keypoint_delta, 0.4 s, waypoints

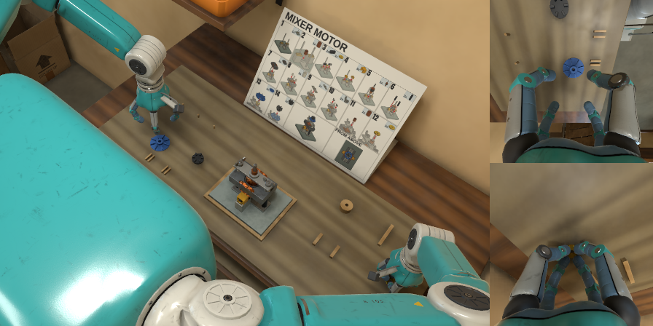R 398 1000 340, 0 100 1, 43 0 90, 10, tips 0 -11 123, 14 0 123, 0 12 122, -12 0 123. L -173 914 721, 0 100 0, 10 0 -100, 64, tips 0 39 123, 39 0 123, 0 -38 123, -39 0 123. Base. Camera 1034, 5 84 54, 100 -6 0

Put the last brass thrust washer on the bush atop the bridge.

R396420568500500512502500486t500507496i487500493m500489494r512500494 L500500500499499505500499496t500500500i500500500m500500500r501500500
